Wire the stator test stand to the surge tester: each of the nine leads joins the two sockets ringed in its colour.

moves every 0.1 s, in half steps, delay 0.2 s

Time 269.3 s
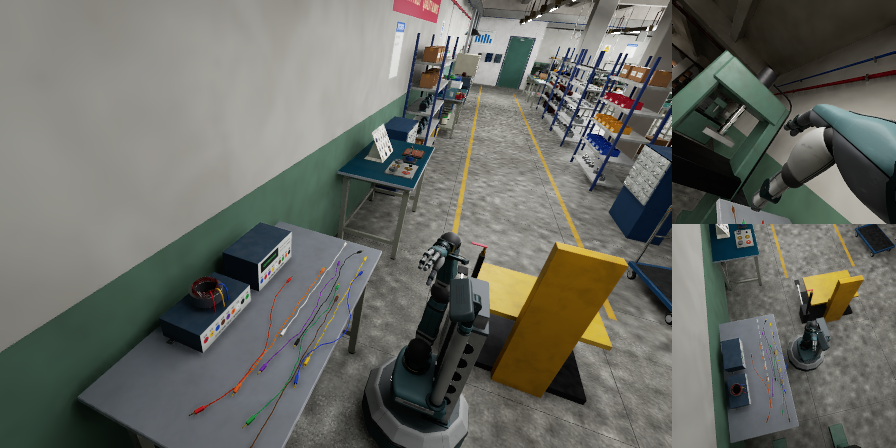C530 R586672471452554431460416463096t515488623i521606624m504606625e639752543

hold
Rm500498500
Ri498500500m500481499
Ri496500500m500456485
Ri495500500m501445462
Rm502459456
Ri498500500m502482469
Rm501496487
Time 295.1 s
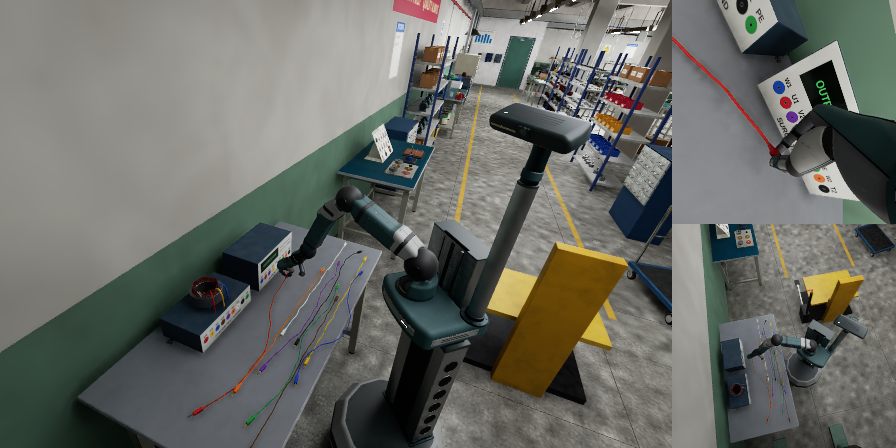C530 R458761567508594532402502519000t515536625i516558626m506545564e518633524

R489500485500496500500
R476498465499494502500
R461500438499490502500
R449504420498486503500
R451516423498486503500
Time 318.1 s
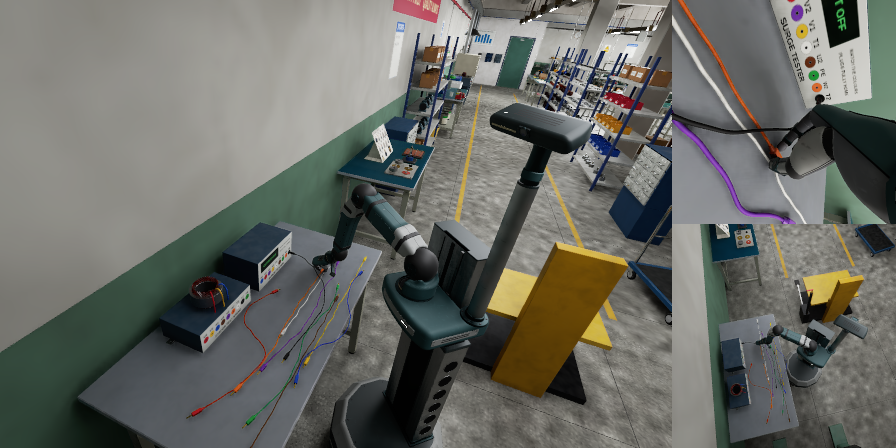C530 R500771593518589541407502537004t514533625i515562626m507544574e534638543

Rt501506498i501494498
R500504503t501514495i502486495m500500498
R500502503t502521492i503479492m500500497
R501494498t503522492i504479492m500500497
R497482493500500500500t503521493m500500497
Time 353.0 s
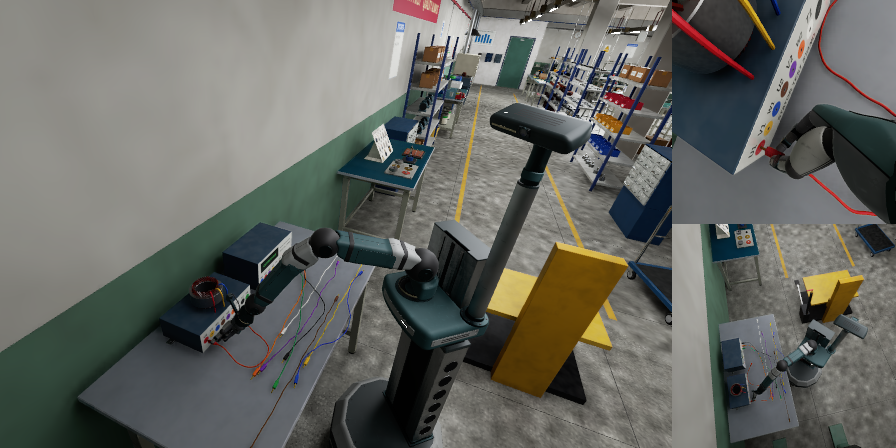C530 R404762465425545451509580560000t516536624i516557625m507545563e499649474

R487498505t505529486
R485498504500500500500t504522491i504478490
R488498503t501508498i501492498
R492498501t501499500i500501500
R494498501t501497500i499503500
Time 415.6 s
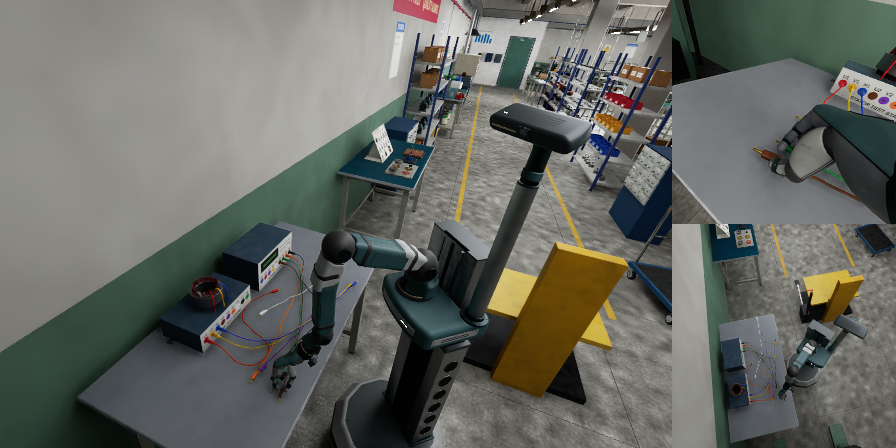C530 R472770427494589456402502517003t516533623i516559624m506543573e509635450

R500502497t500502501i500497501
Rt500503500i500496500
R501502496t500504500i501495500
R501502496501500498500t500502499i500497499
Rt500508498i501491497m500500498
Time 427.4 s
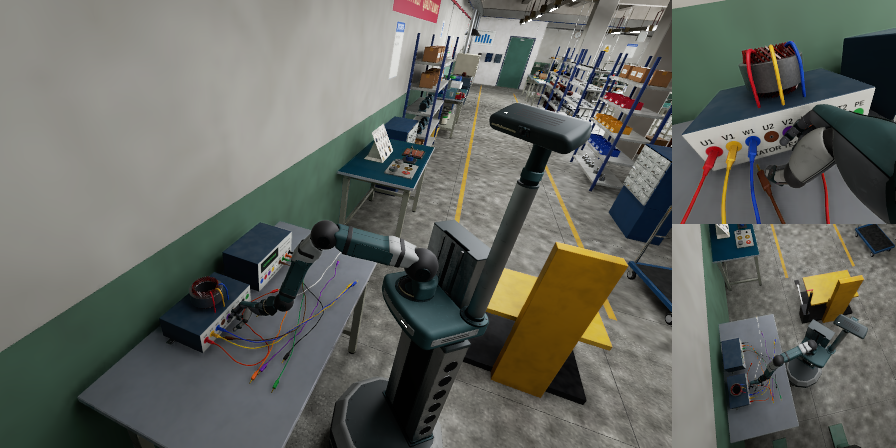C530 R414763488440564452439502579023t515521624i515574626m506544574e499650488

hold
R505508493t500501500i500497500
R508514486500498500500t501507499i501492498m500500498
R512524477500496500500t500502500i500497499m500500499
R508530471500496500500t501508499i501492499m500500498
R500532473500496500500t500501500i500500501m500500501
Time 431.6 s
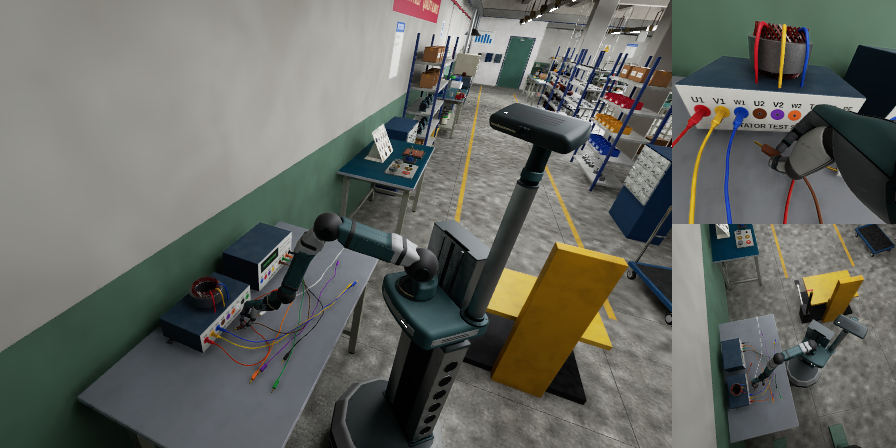C530 R425766492462583460429501570002t516534624i516557624m507545564e502642490

hold
R500500500
hold
R498500499498502499500
R500494497494506498500
R501488496487512498500
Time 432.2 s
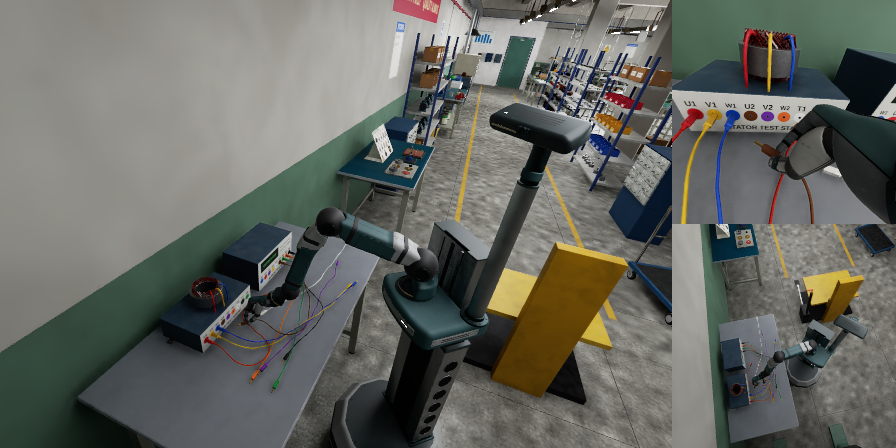C530 R428764494462584461430502571002t516534624i516557624m507545564e503639491

R500480493475522497500
R498472489465530497500
R499468484461536496500
R501470481459538495500
R497472476459538493500
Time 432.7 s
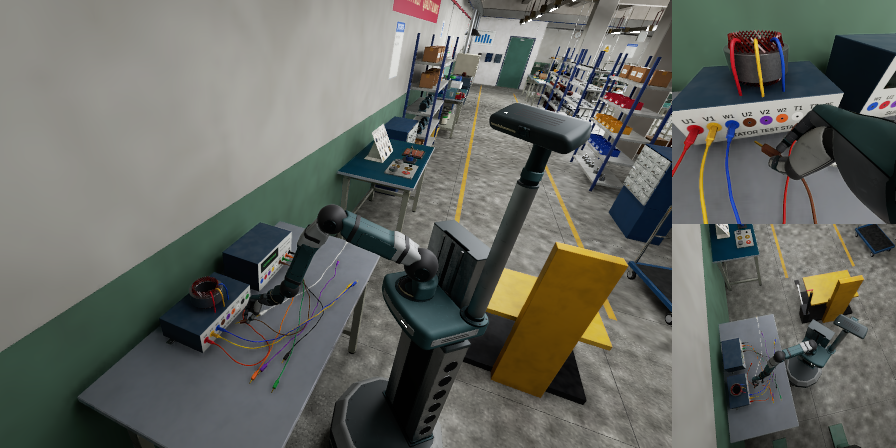C530 R428759492457577453441515579002t516534624i516557624m507545564e504636490

R495478472459538493500
R491492471460540494500
R489506475461542492500
R483520483463542493500t500506498i501494498m500500499
R479528492466542493500i501495499
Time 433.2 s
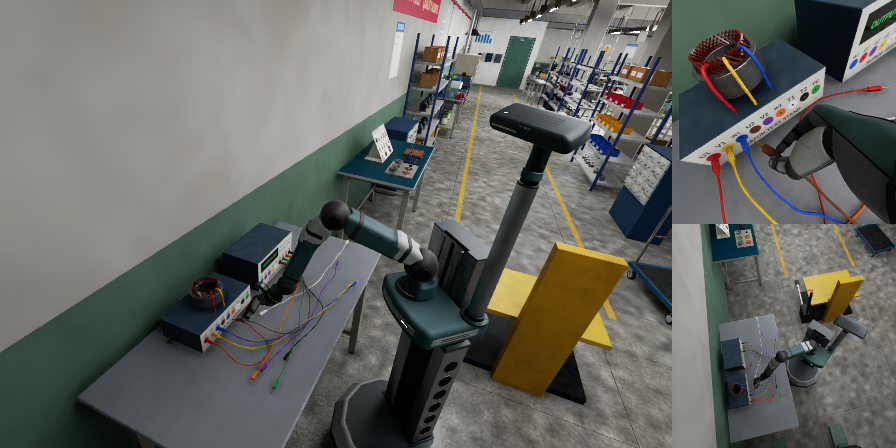C530 R426753486443561445472548583002t516534624i516557624m507545564e506630486

R476534503470538493500i501494498
R475534507477532494500t501505499
R480528508486520495500t502506498i501492497
R487518505494510498500t502505499i501495499
R494508505
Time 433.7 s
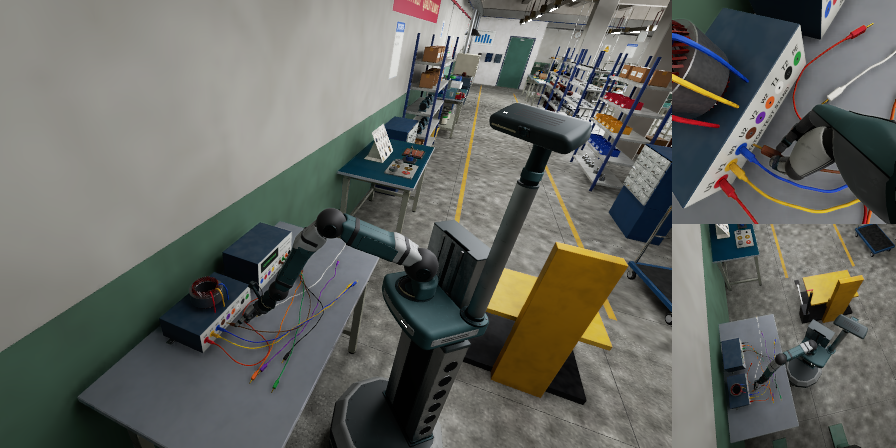C530 R420760484428550452502571571001t515535624i516557625m507545563e503638484

Rt501505499
R499500502t501506499i501493498
hold
hold
hold
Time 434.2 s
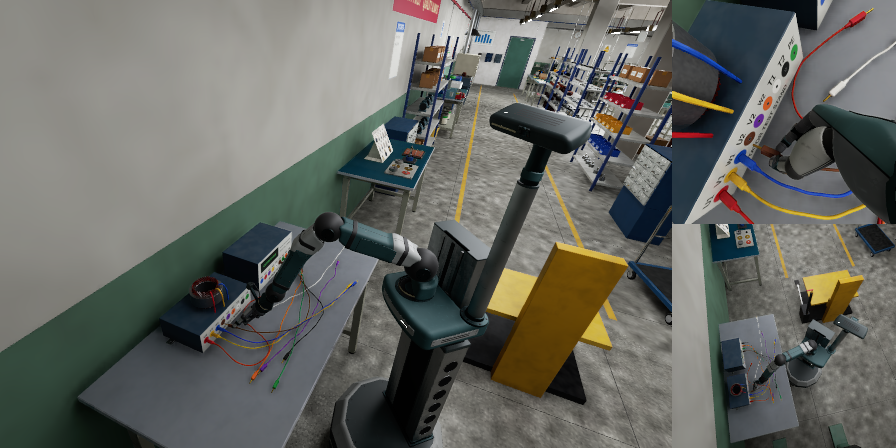C530 R419762485427550453506573568001t516535624i517558625m507545563e502641485

hold
R504500498490514500500
R505500496482524502500
R504500498486520502500
R501500498494508501500
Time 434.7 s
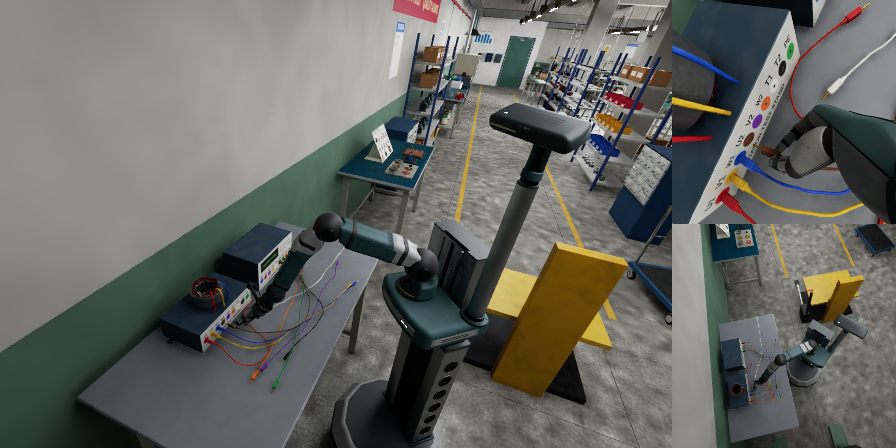C530 R419762485424548456510576565001t516535624i517557625m507545563e502640484

R500500500
hold
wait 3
R496502502
R492502504499502502500
R489502505
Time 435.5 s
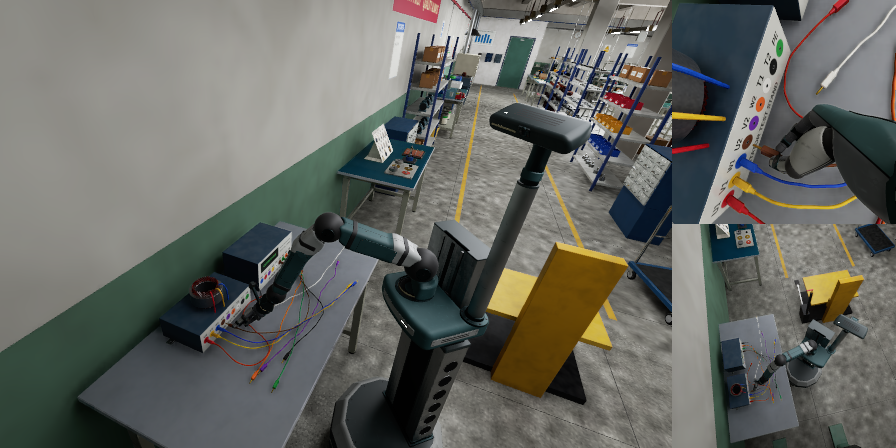C530 R419762485421545459513578561001t516535624i517558625m507545563e502640484

R488500503
R487500505t502506498i500493498
R488500506
R488500506
R492500504
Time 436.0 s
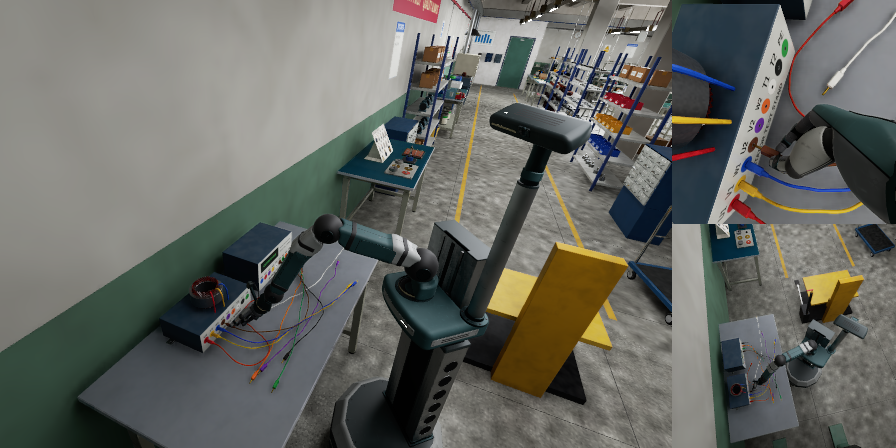C530 R416762486420545459513579560001t516535624i516558625m507545563e501642484

R493500503502500501500
R493498503t501507498i501491497
Rt501506499i501493498
R497500500500500500500t501506498i501492497
Rt501508498i501491497
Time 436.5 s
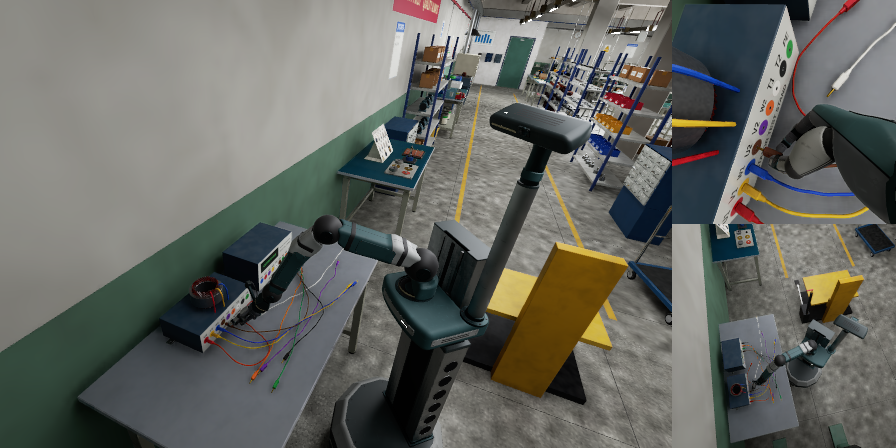C530 R414763487420545459513578561001t517535624i516557625m507545563e501643485

Rt501507498i501492497
Rt501509498i501491497
Rt501511497i502489496
Rt501512496i502488495
Rt501514495i502486494
Rt502515495i503485494
Rt501513496i502487496
Rt501507498i501492498m500501500
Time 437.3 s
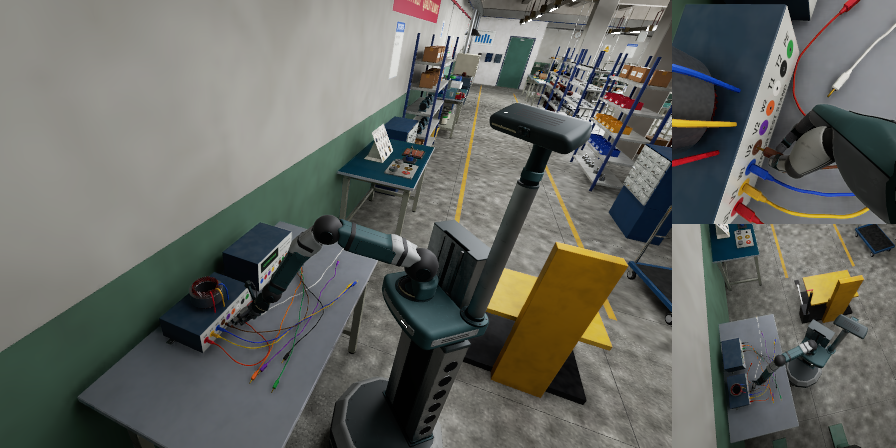C530 R414763487420545459513578561000t517535624i516556625m507545563e501643485

Rt501506498i501493497
Rt501508497i502491496
Rt501510497i502489496
Rt501506498i501494498
Rt501508498i501491497
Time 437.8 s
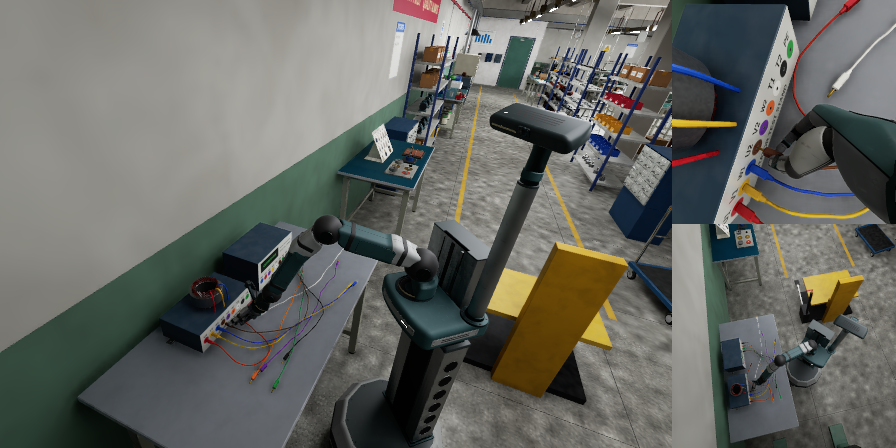C530 R414763487420545459513578561001t517535624i516557625m507545563e501643485

R496500502t501510497i502489496
R493500503t500506499i501493498
R493498503t501507498
Rt501509498i501491497
Rt502510497i502489496
Rt502512496i502487495
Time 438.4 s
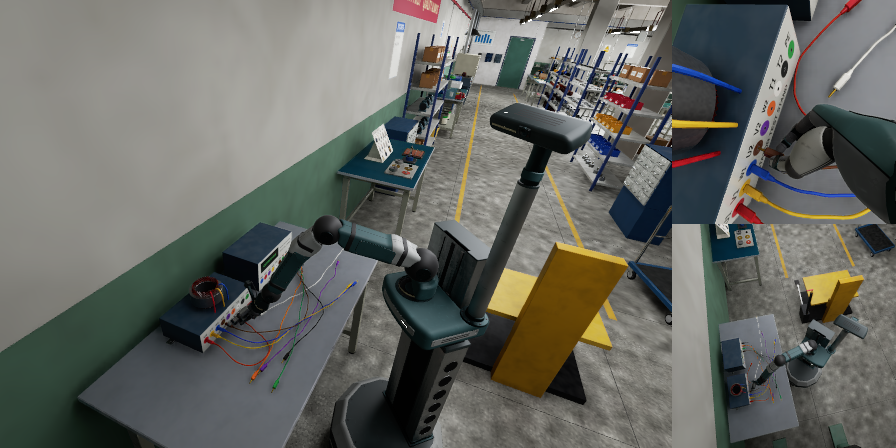C530 R414763487420545459513578561001t516535624i516557625m507545563e501643485

Rt503513495i503486494
Rt503515495i503484494
Rt504520492i504480491
Rt505534483i507467481m500499501
R494500501t507545472i510458469
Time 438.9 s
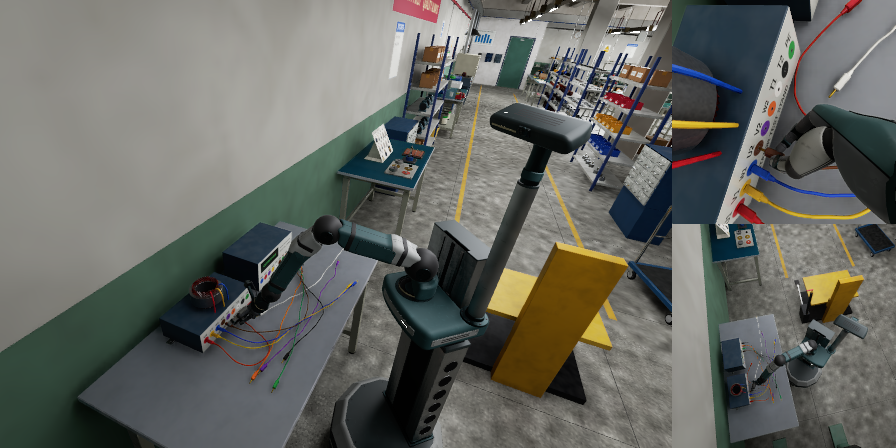C530 R414762487420545459513578561001t516535624i517557625m507545563e501643485

R490500503i511457468
R488500503t508544472
R484500506i511456467m500501499
R481498506
R477498505
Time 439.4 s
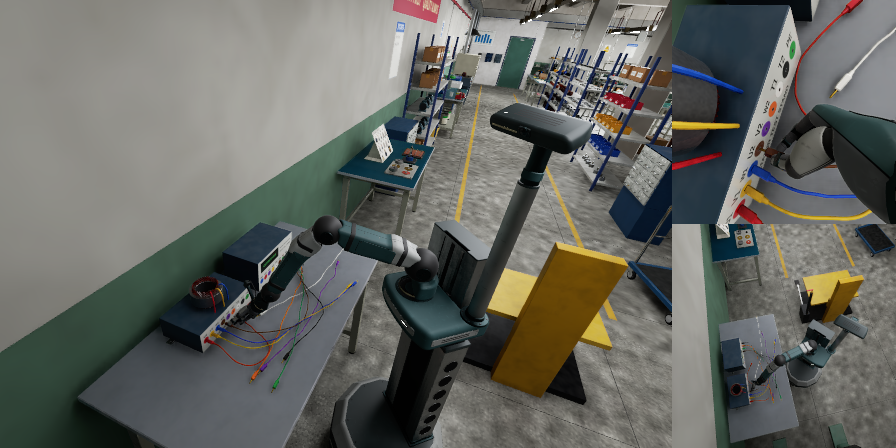C530 R413763488421545459513578561000t515538623i516557625m507544563e501644485

R474498506502500501500t508544471i511456468
R471498506
R468498507
R471498506
R474496506
